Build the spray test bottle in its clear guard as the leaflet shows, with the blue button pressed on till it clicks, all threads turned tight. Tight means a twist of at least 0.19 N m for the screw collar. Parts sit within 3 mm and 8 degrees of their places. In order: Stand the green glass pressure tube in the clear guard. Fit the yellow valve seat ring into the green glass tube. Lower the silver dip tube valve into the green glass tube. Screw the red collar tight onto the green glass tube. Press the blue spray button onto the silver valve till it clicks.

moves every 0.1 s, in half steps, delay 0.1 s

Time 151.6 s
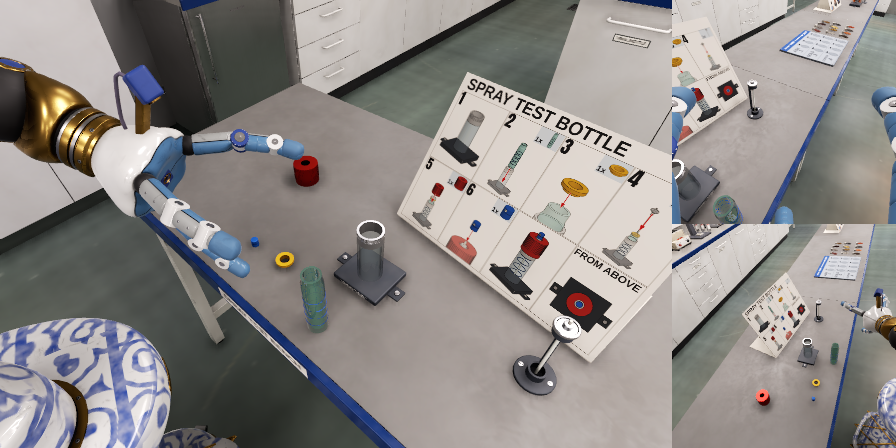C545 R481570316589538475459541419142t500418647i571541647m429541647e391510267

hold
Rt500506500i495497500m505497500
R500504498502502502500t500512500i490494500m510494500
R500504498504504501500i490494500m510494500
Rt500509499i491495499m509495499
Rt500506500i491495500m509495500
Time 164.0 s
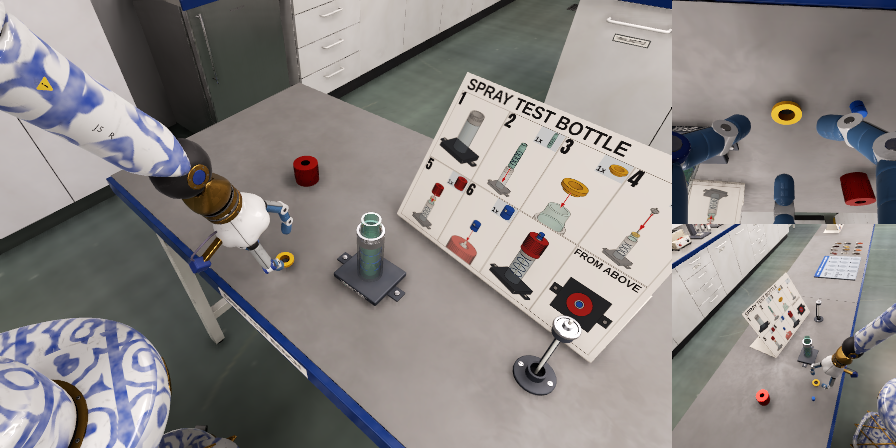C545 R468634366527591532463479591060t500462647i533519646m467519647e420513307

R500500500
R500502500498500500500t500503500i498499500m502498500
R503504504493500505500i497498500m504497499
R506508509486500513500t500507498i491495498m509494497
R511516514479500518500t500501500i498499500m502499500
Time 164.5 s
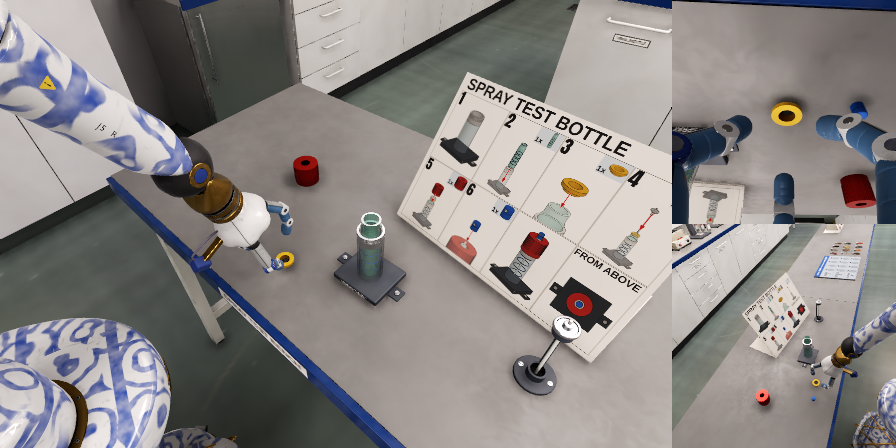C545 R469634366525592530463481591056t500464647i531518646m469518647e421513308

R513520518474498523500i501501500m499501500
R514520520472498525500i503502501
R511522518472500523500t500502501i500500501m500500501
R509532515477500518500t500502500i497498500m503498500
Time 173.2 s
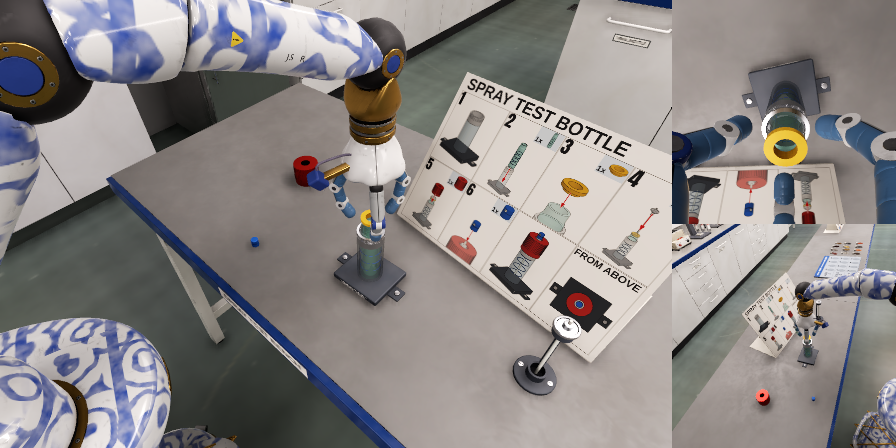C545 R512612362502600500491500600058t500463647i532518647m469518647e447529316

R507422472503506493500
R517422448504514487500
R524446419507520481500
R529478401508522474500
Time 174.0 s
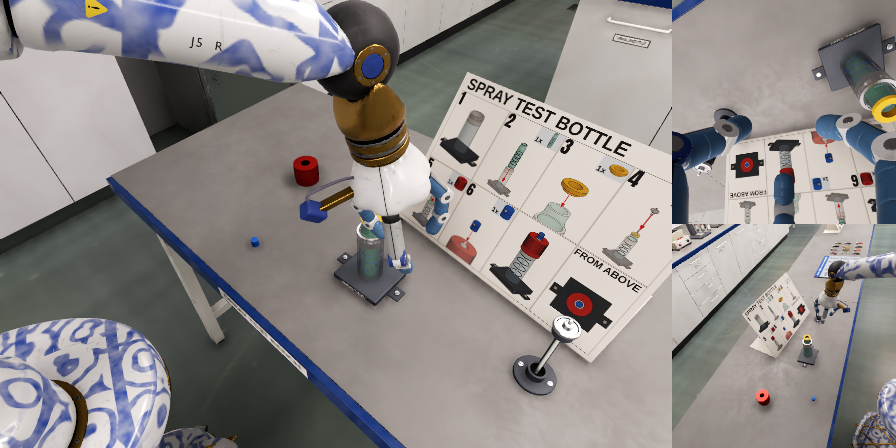C545 R522597332528596507514489598058t500463647i532518647m468518647e433516300

R525508412512520477500
R519506436509514484500
R510504466505508491500
hold
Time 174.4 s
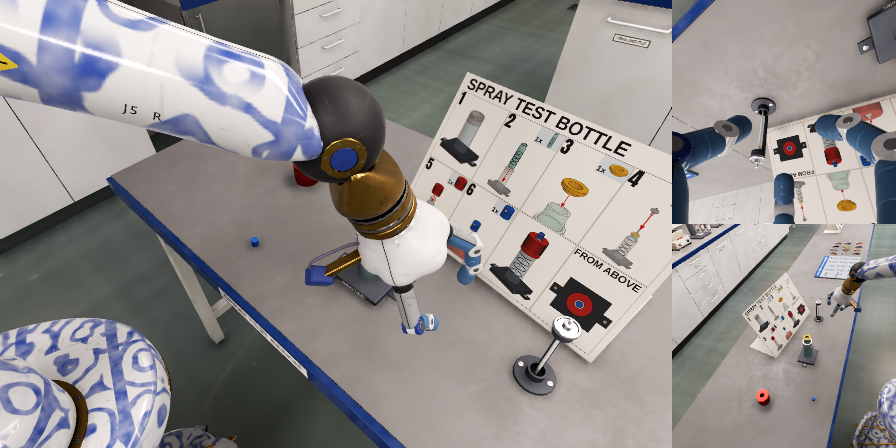C545 R528599316542590510523478595058t500463647i532518647m468518647e428513293

hold
hold
hold
B505497500
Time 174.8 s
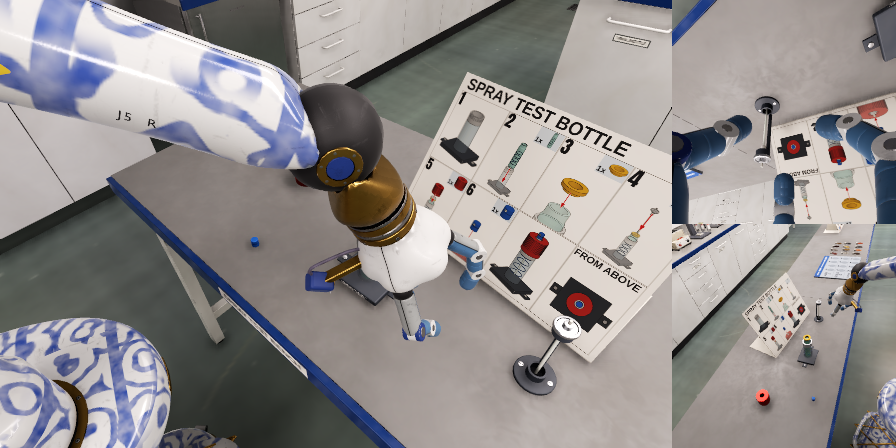C545 R528599315543590510524478595058t500463647i532518647m468518647e427513293

B514491500
B524485500
B532480500
B537477500
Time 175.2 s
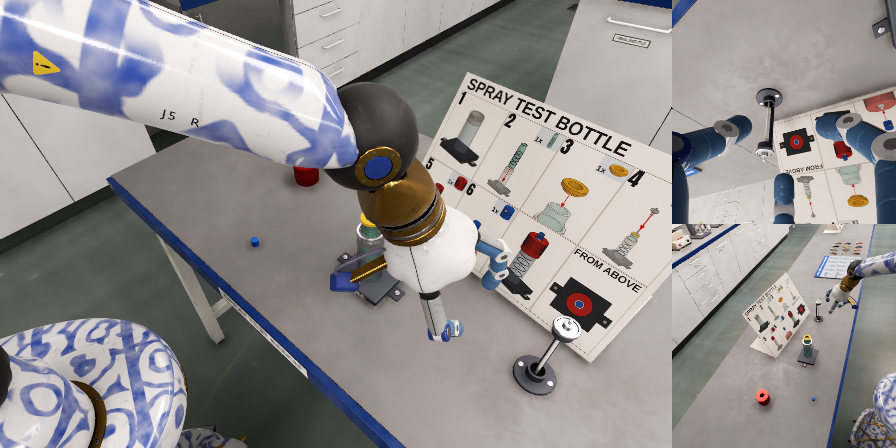C545 R536599315543590510524478595058t500463647i532518647m468518647e433513293

R502500500 B540476500
B540476500
B536478500
B530481500
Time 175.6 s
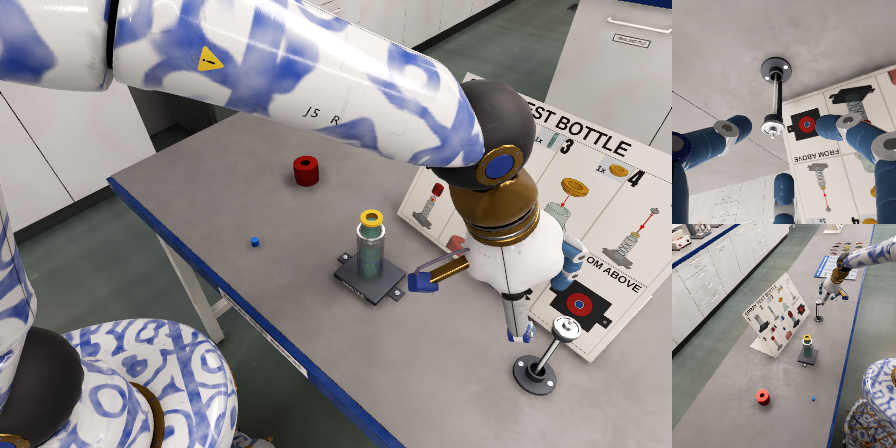C545 R555599315543590510524478595058t500463647i532518647m468518647e452513292

B522486500
B512493500
hold
hold
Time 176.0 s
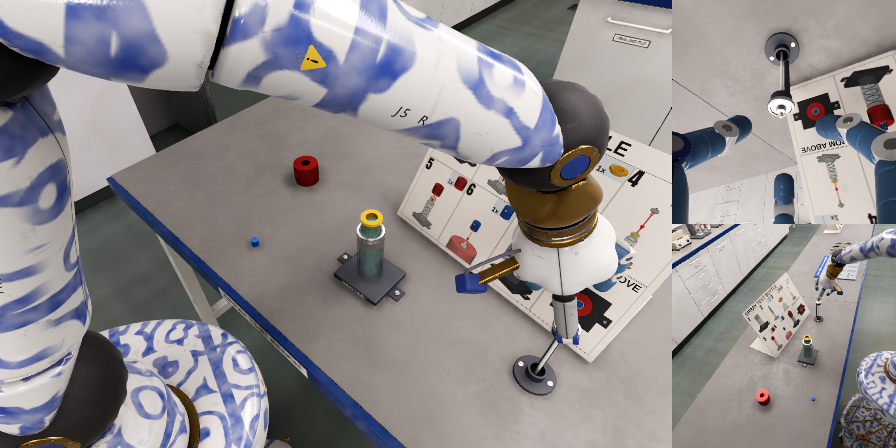C545 R564599314543590510524478595058t500463647i532518647m468518647e463513292

hold
hold
hold
R504504501497500509500t500501500i499500500m501499500
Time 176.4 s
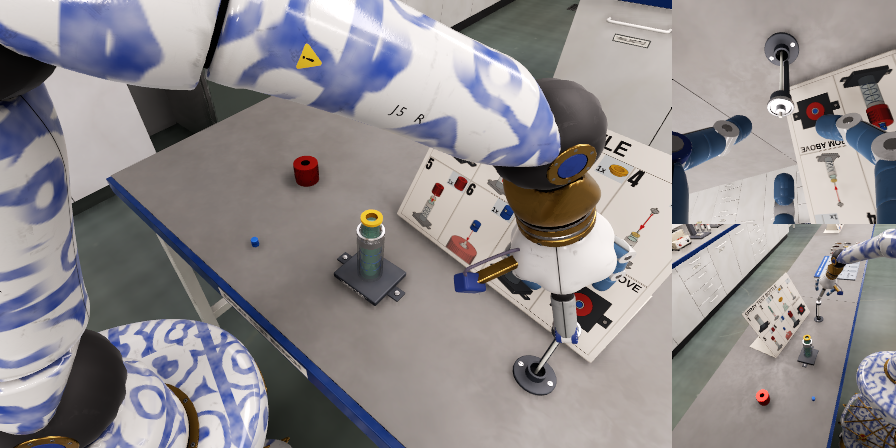C545 R564599314543590510524478595058t500463647i532518647m468518647e463513292

R511508502497500517500t500502500i497499500m502499500
R519514503494500525500t500505499i493496498m507496498
R521516502493500532500t500501500i499499500m501499500
R523520502492500534500t500504499i495497499m505497499
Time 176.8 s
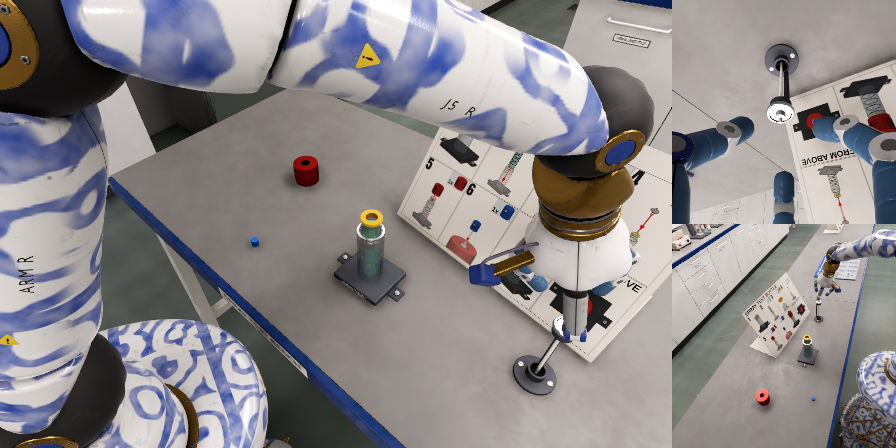C545 R566601315530595507526484595050t500466646i528516646m472516646e470515294

R523520502492500534500t500501501i500500501m500500501
R521522502491500532500t500501500i499500500
R519528503493500528500t500504499i495497499m505497499
R513540502497500519500t500501500i499500500m501500500
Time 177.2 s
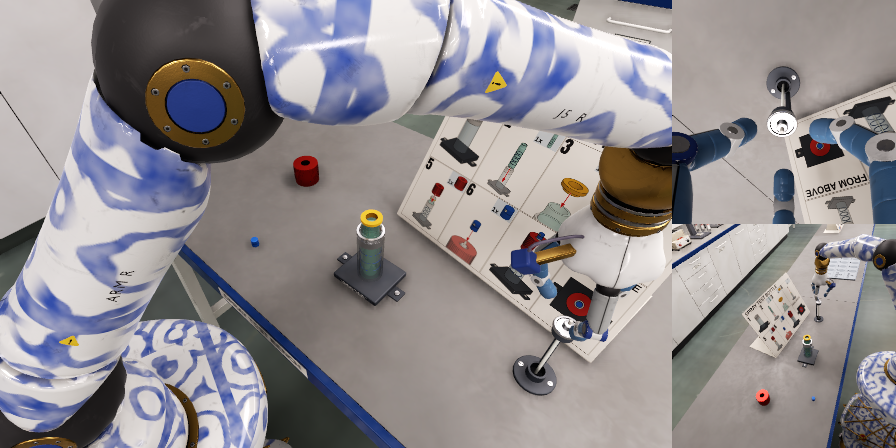C545 R570606315507600501529497596048t500467647i527516646m473516646e486525298

R504548499499502508500t500504499i495497499m505497499
R500542498t500500501i502501501m498501501
R500528500
R500514502
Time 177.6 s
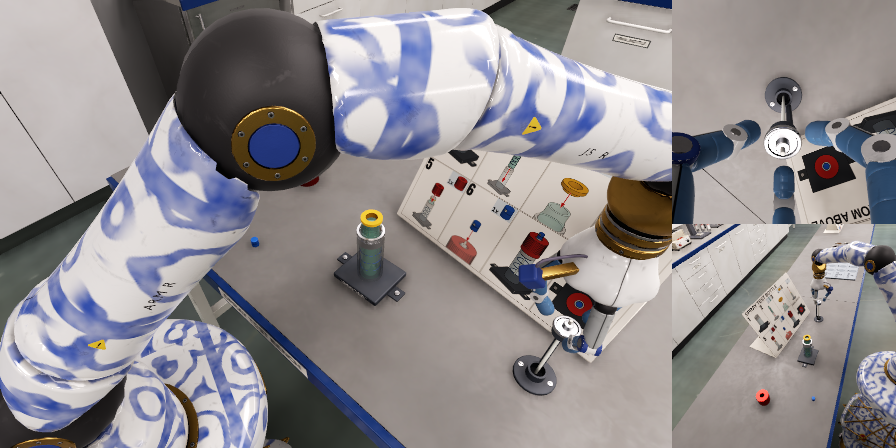C545 R571615315501600500530500595042t500470646i525514646m475514646e493532299

hold
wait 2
R500500498t500502500i498499500m502499500
R499500496t500504499i496497499m505497499
Rt500502500i498499500m502499500
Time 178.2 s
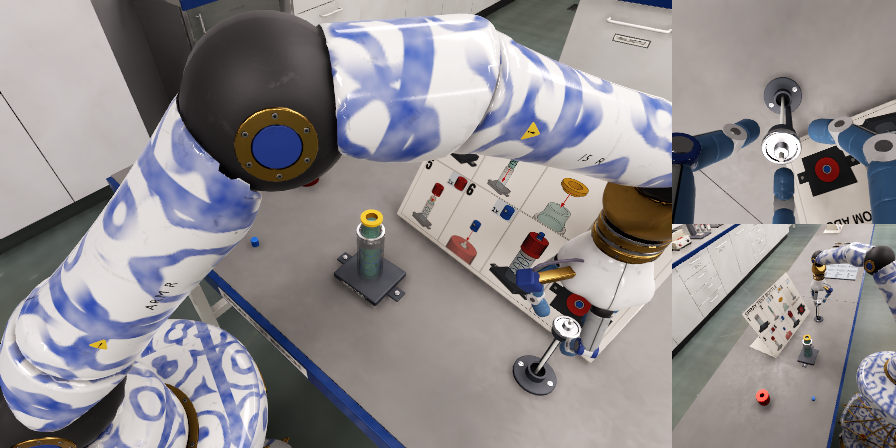C545 R571616315501600500530499595045t500470647i526515647m474515647e493532300

Rt500505500i496498500m504497500
Ri496498500m504498500
Rt500505500
Rt500505500i496498500m504498500
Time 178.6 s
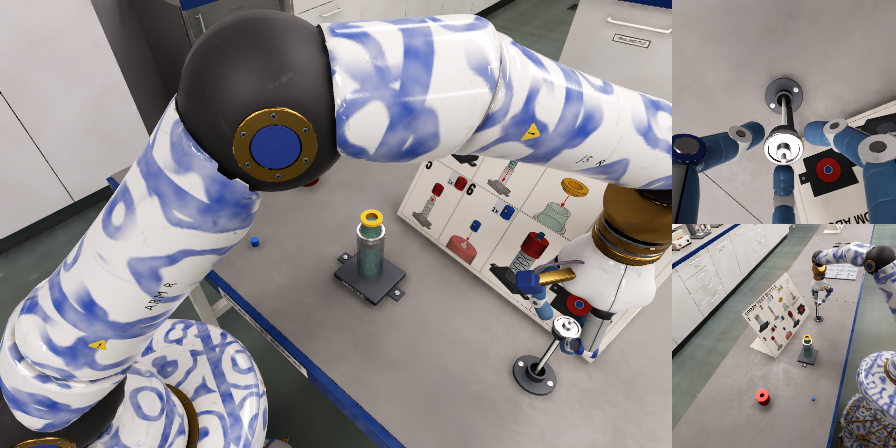C545 R571616315501600500530499595035t500475647i522513646m478512647e493532299

Rt500505500i496498500m504498500
Rt500501500i499500500m501499500
Rt500503498i495497498m505497498
Rt500504498i495496497m506497497
Rt500506498i494496497m507496497
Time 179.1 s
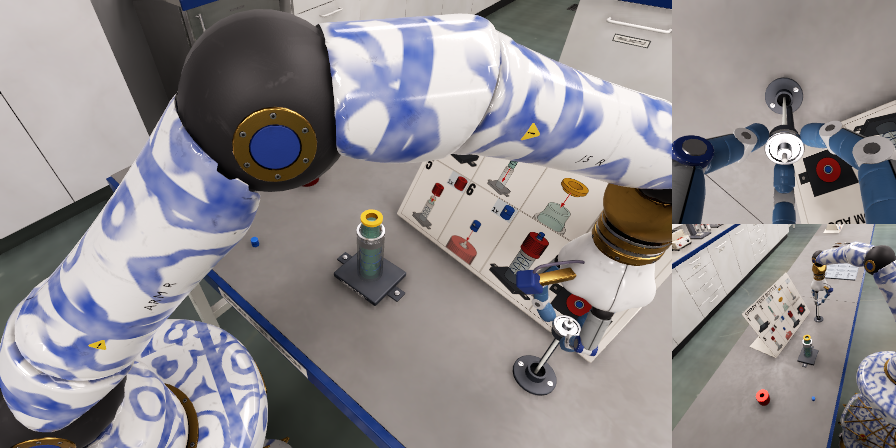C545 R571616315501600500530499595030t500478647i520512647m480511647e493532299

hold
hold
R500474500
R500448500
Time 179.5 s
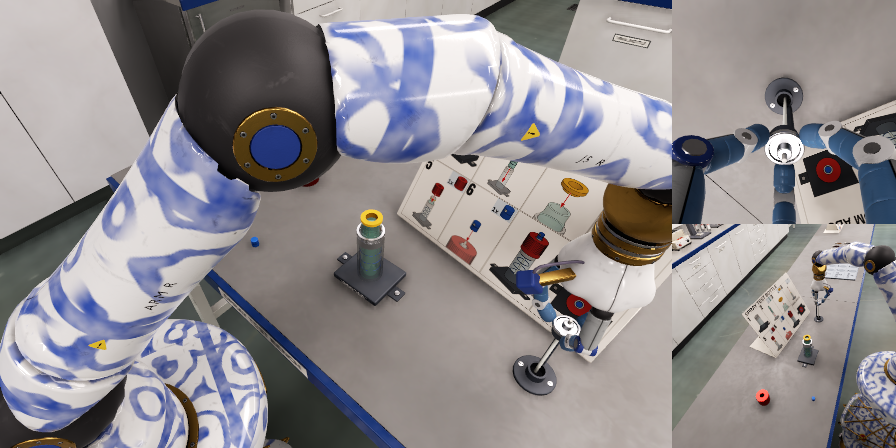C545 R571616315501600500530499595028t500478647i520511646m481511646e493532299

R500418500
R502402500
R502390500
R498390500
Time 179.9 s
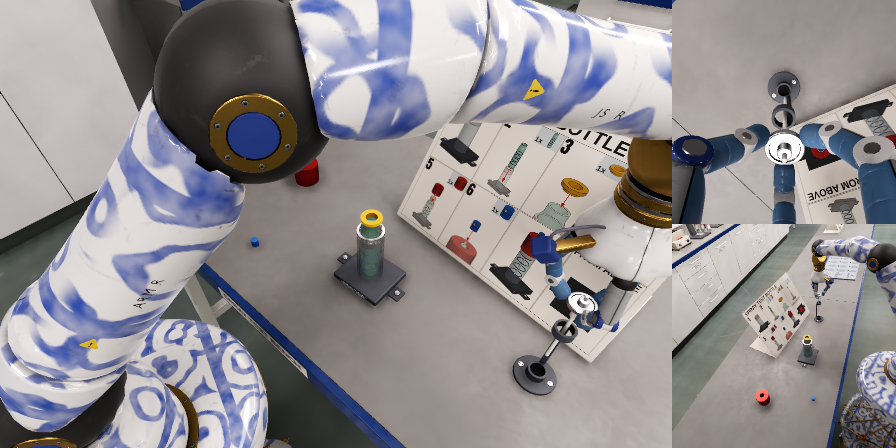C545 R571601315501600500530499595028t500478647i520511646m481511646e491529299

R493392505500496502500
R484398515500494502500
R459424534500488500500
R434454552498482500500
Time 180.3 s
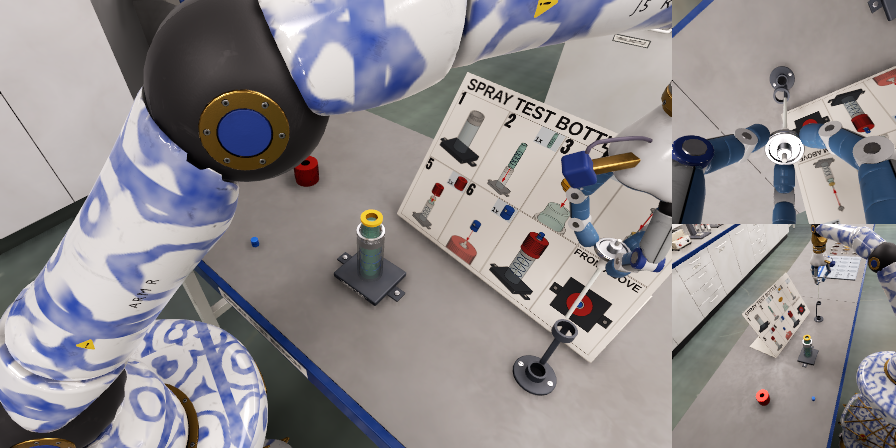C545 R569578316501600500528499596028t500478647i520512646m481511646e490529299

R418480565498478502500
R415498570500476502500
R415506570500476502500
R413506568500476500500
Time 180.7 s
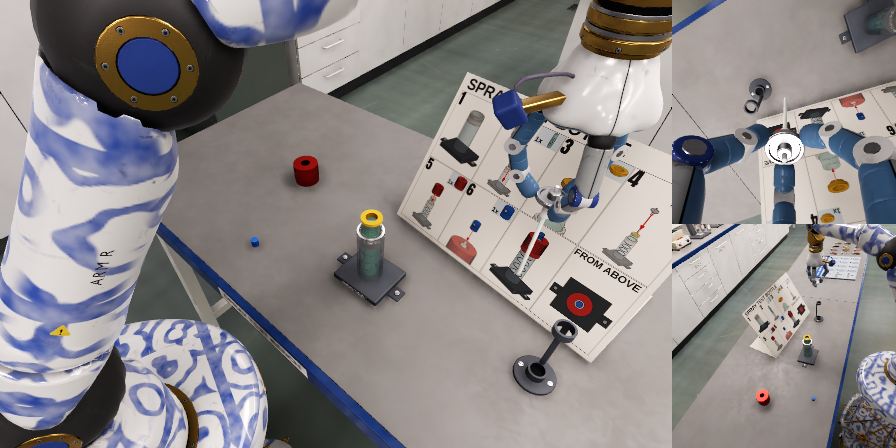C545 R554573328501600500514500599028t500478647i520511646m481511646e478520300

R415506568500476500500
R413506568500474502500
R413506570500474502500
R415506570500476502500
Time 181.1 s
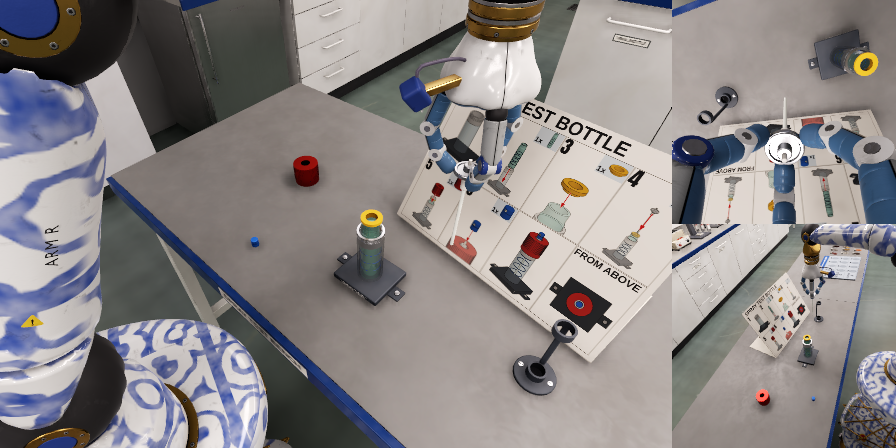C545 R536574343502600500496500600028t500478647i520511646m481511646e465515301

R417506568500476502500
R420506565500478502500
R434506552500482502500
R452504537502486502500
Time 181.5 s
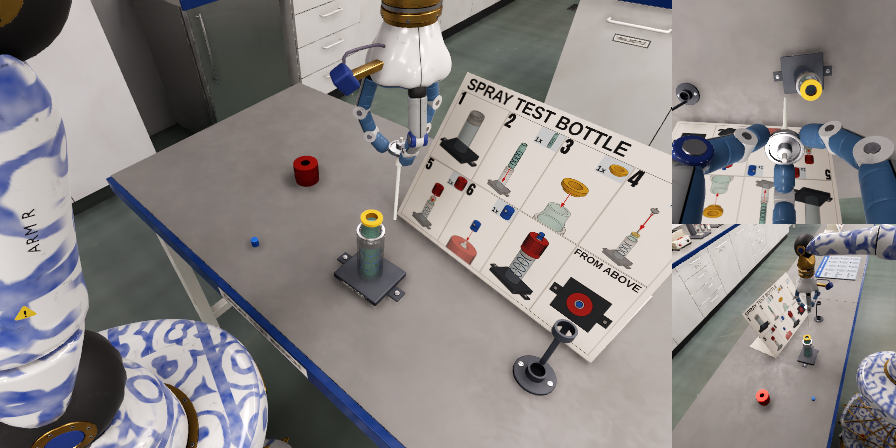C545 R518576357501600500479501598028t500478647i520511646m481511646e458513301

R475502519
hold
hold
hold
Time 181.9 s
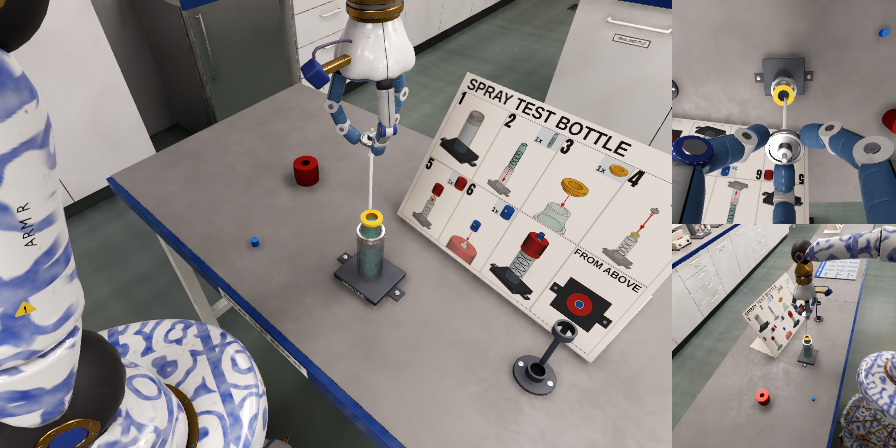C545 R511576362501600501473500596028t500478647i520511646m481511646e456512302

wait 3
R502498500
hold
hold
R500500500
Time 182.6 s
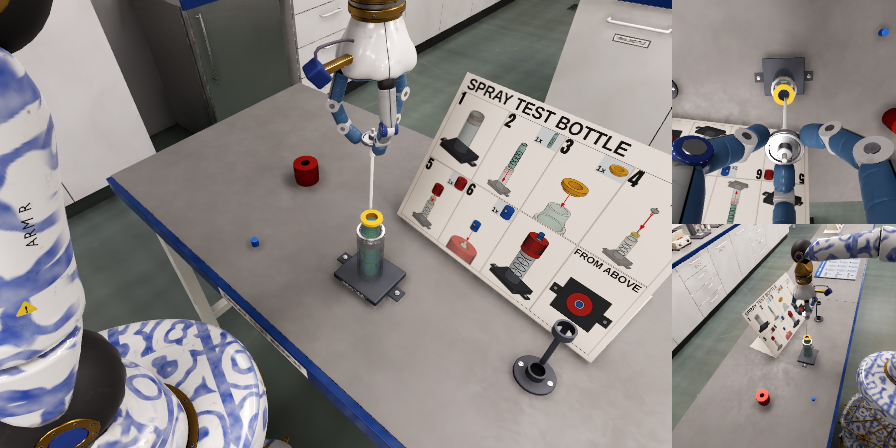C545 R512576362501600501473499596028t500478647i520511646m481511646e456512302

hold
R500506500
R500514498498500498500
R501524496
R502532498
R502546498
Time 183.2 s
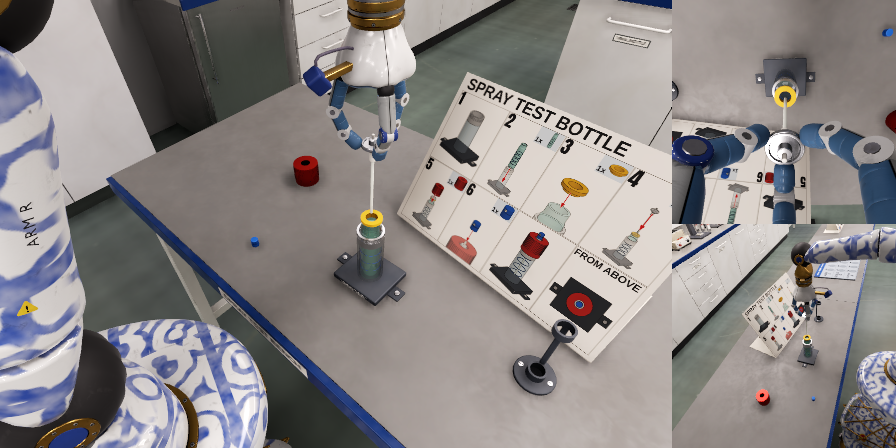C545 R512579362501600500473501596028t500478647i520511646m481511646e456512302

R500564500
R498578500
R498584500
R500582500
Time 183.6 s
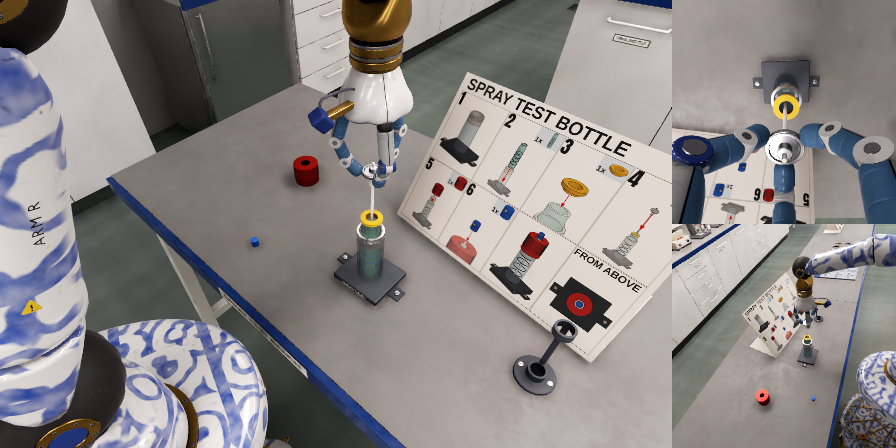C545 R512592362501600500473501596028t500478647i520511646m481511646e458513303

R500574500
R500556498
R498536498500500500500
R500522500
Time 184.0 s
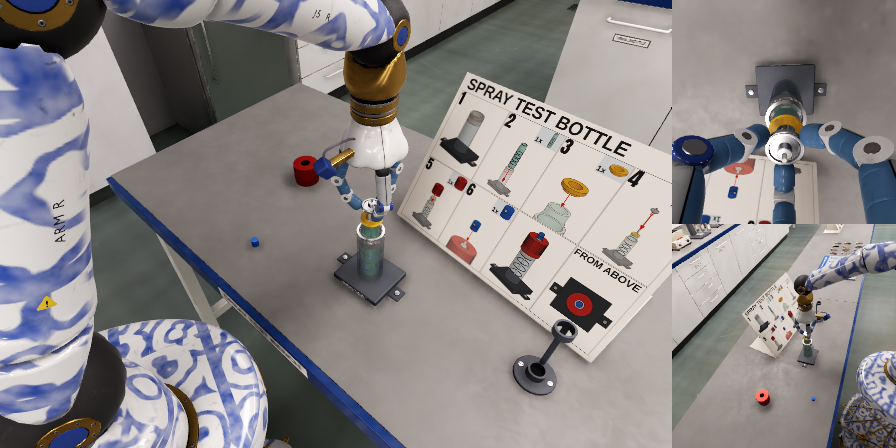C545 R512607362501600500473501596028t500478647i520511646m481511646e461514306

R500518500
R500512500
hold
hold
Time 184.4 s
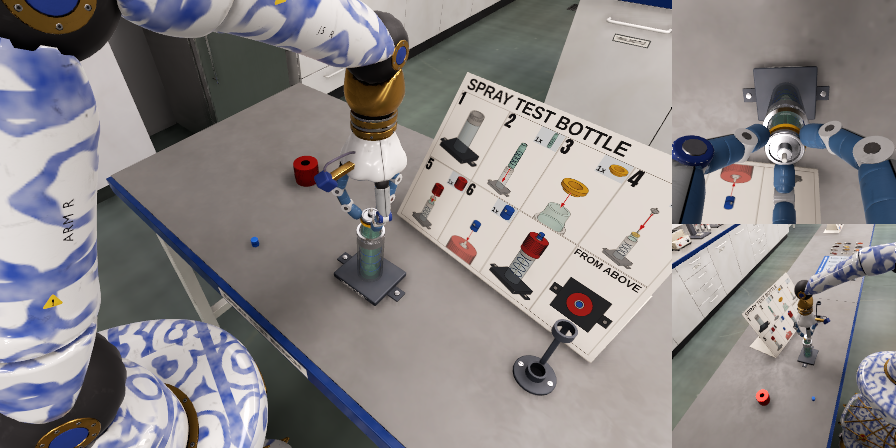C545 R512611362501600500473501596028t500478647i519511646m481511646e462515307

R500502500
Rt500504499i496497499m504498499
R500500500500498500500t500501500i499499500m501499500
Rt500499500i501500500m499500500
Rt500499500i501501500m499501500
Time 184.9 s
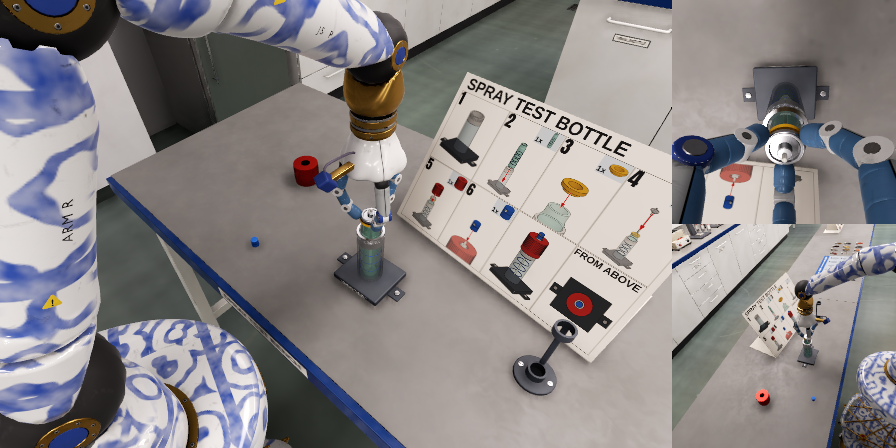C545 R512611362501600500472501596029t500478647i520512647m481511647e462515306

Rt500498500i502501500m498501500
Rt500498500i502501500m498501500
Rt500494500i505503500m495503500
Rt500489500i509505500m490506500
Rt500489499i510505500m490506500
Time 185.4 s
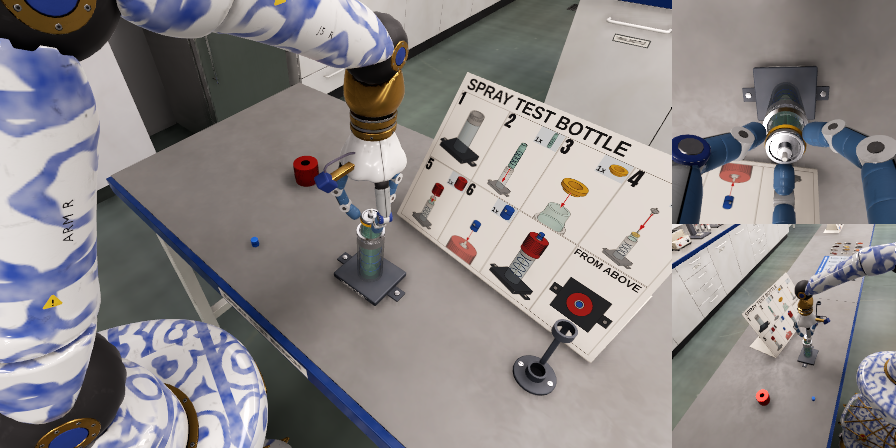C545 R512611362501600500472501596035t500474647i523513647m478513647e462515306

Ri507504500
hold
R500496500t500498500m498501500
R500474500t500493500i505503500m494503500
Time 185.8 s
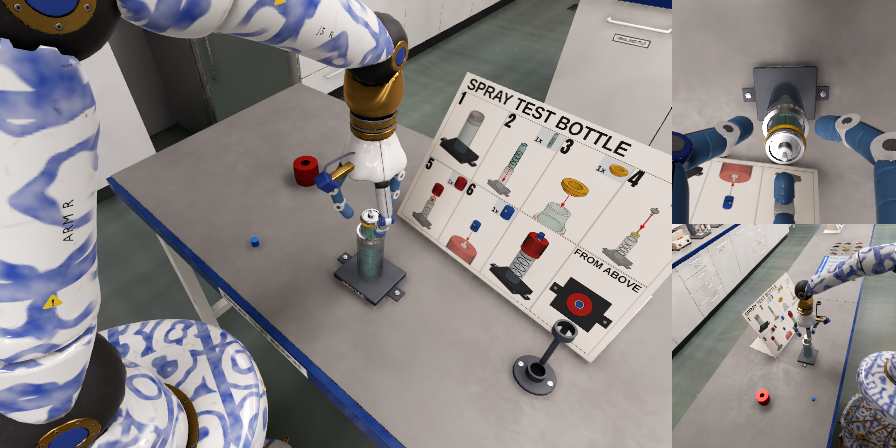C545 R512611362501600500472501596057t500464646i532518647m469518647e462515307

R498448502500498500500t500488500i510506500m490506500
R492424514504496499500t500489500m490506500
R483416531506494499500i507504500m493504500
R467450557511488496500
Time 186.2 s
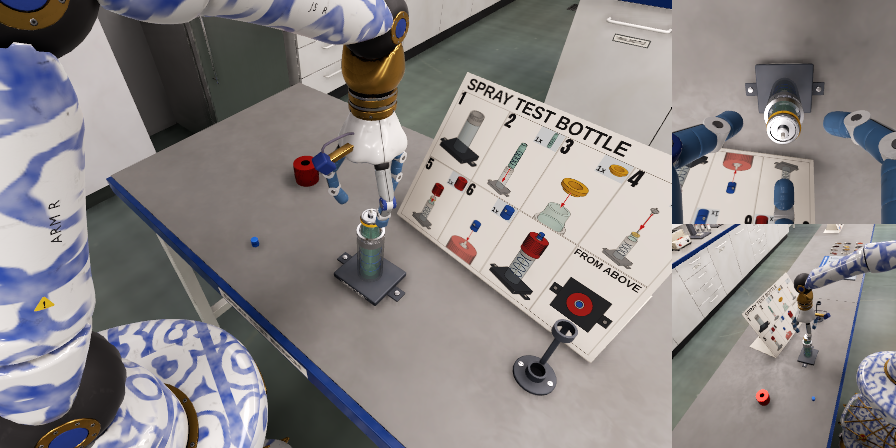C545 R511602363502600501471500596076t500454646i539523647m461523647e459514304

R455496579515482495500
R449532590517480495500
R451546590519480493500
R451550588519480493500
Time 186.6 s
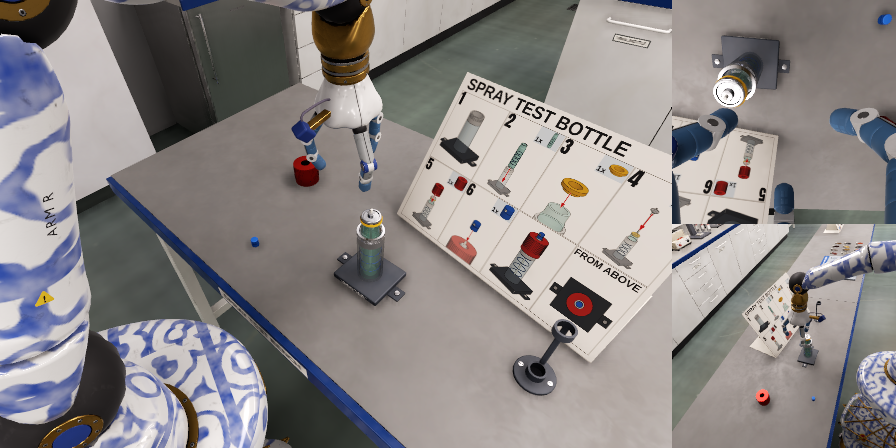C545 R503598378504599510460492591082t500451646i542524647m458525647e457513306

R451550588519480493500
R451552590519482491500
R451552588518482489500
R449552588518480489500
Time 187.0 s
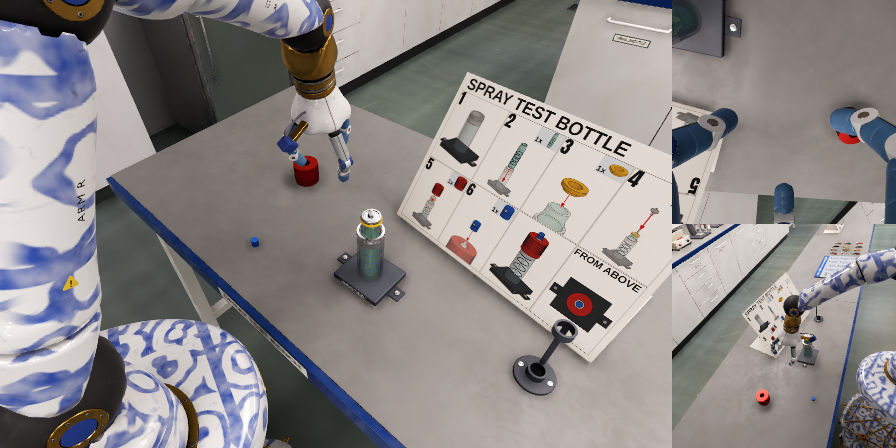C545 R493608396507597523447484584082t500451646i542524647m458525647e459516313

R451552588518480489500
R451552588518482489500
R454550583518484489500
R461540568516486489500
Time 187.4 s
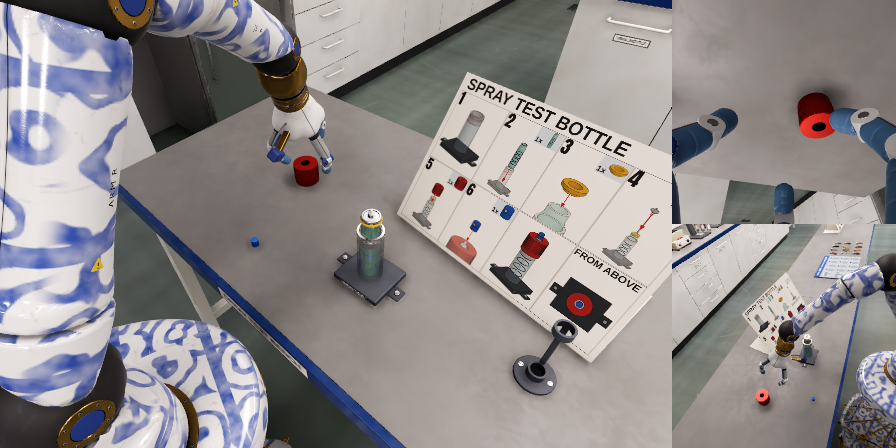C545 R483619415511593535435479573082t500451646i542524647m458525647e459521324

R472530550513490492500
R484516525508494497500
hold
hold
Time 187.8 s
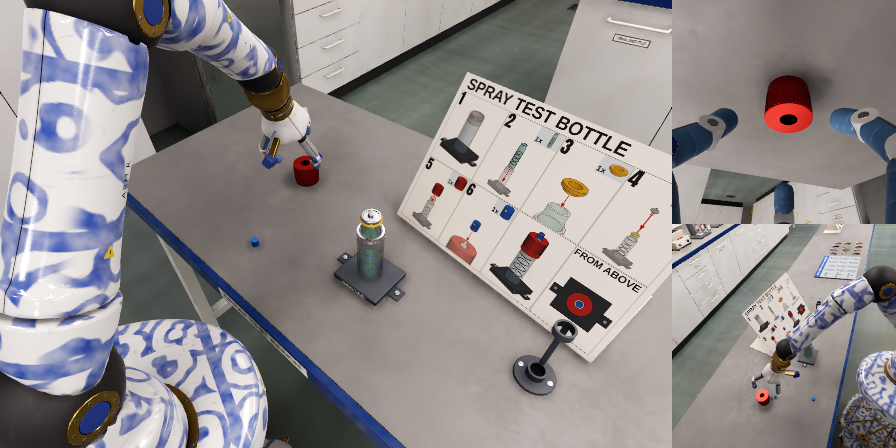C545 R476625426512589544429477566082t500451646i542524647m458525647e457525331

hold
R501504506492500501500t500503500i498499500m502499500
R502508514482500503500i497498500m503498500e505524530
R504514522473500507500t500505500i494496499m506496499e510540547
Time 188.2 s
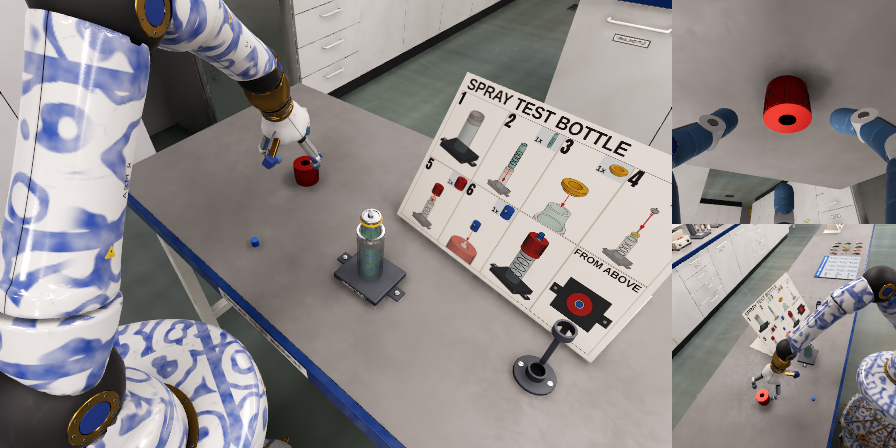C545 R476625426512590542429478567082t500451646i542524647m458525647e458526332

R505516526467500510500t500501500i499499500m501499500
R505518528463500511500m501500500
R505520528463500511500t500502500i499499500m502499500
R502524524467498510500t500504500i495498500m505497500
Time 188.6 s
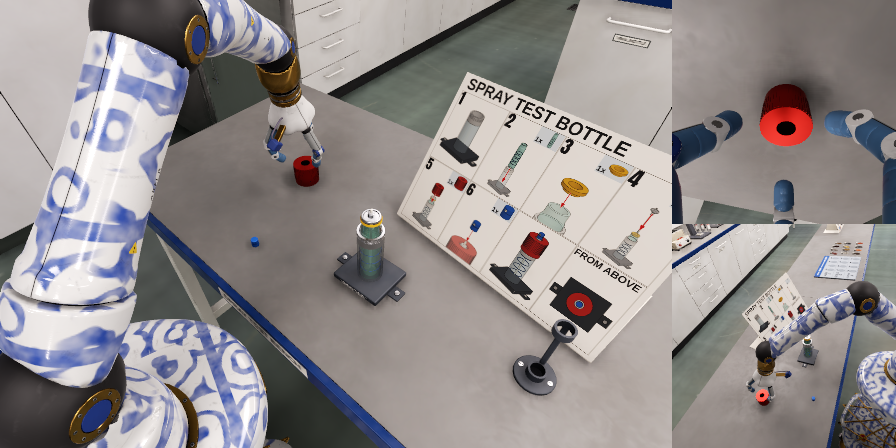C545 R477629431506598521430489570074t500455646i539522647m461522647e461537343

R501532518473498507500t500502500i498499500m502499500
R502544510482500503500t500502500i497498500m503498500
R501552504492500501500t500500501i501500500m499500500
R500544500t500501500
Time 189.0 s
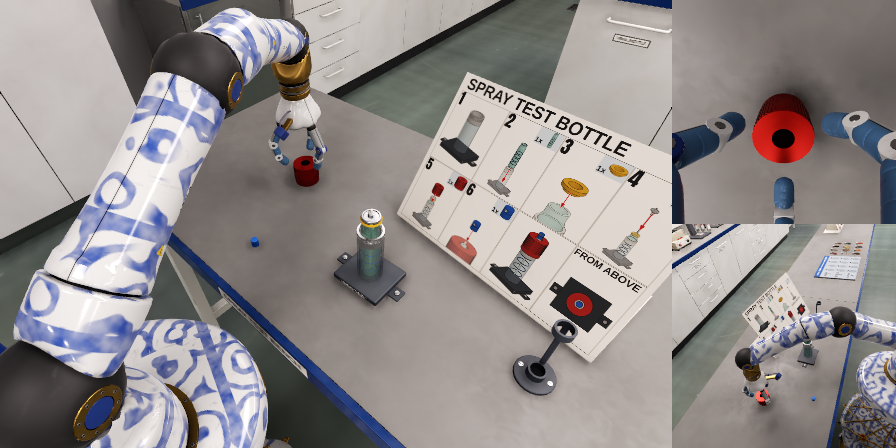C545 R478636434501600501430500571068t500457646i536521647m464521647e462554355

R502532500t500499500i501501500m499501500
R500516500t500500499
hold
R500498500
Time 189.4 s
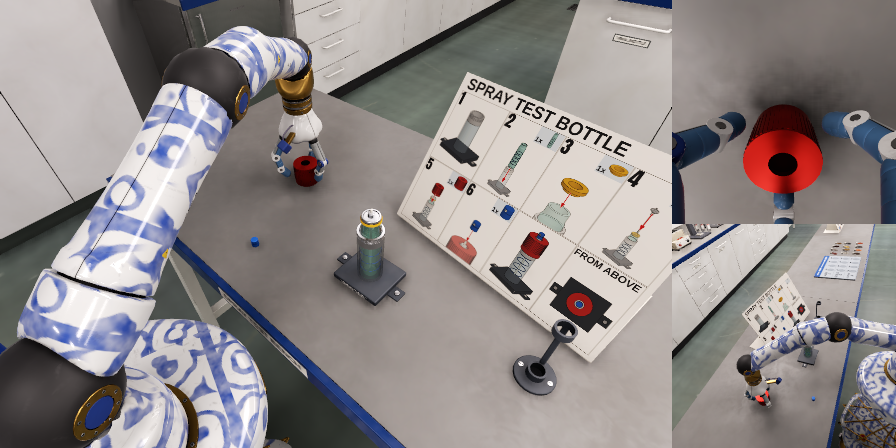C545 R478643434500600501430500571069t500457647i537521647m464521646e463558357

hold
Rt500502500i498499500m502499500
R502500500i496498499m503498499
R502500502t500506499i492495498m508495498
Rt500503500i497498500m503498500
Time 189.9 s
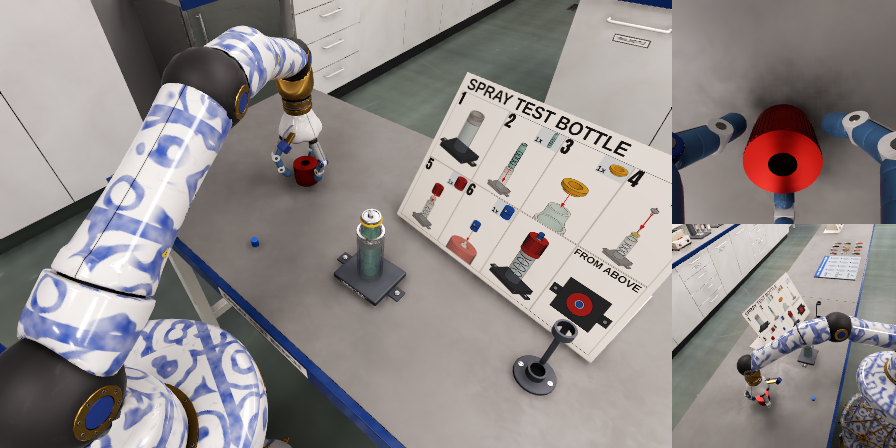C545 R478643434501600501430500571066t500459646i535520646m465520646e463558357

Rt500504501i497498501m503498501
Rt500503501i497499501m502499501
Rt500504501m503498501
Rt500505500i496498500m504498500
